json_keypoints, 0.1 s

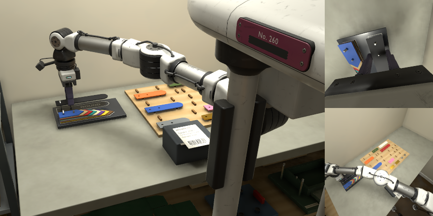R 870 335 53, 0 0 -100, 100 -3 0, 39. Base. Camera -343 493 620, 82 -35 -45, -39 -92 1
{"arm": {"points": [869.7, 334.8, 173.4, 840.1, 335.3, 53.5, 899.1, 333.8, 53.4]}, "base": [0.0, 0.0, 0.000]}

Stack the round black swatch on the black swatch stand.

{"arm": {"points": [869.7, 334.9, 167.8, 844.6, 335.2, 47.8, 894.5, 333.9, 47.8]}, "base": [-0.2, 0.0, 0.000]}
